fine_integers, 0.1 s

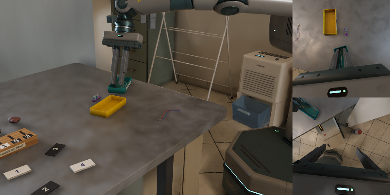R 672 -162 182, 0 0 -100, 0 -100 0, 128. L 850 100 35, 21 31 -93, 83 -56 0, 16. Camera 1034 1140 414, -24 -89 -38, -96 26 1
67224,-16170,18232,-31414,-13,34,12800,85047,10048,3524,-25808,-13654,-5001,1628

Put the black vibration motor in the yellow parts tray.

67233,-16189,18219,-31420,-15,19,12800,85076,10069,2811,-25804,-13664,-5002,1628
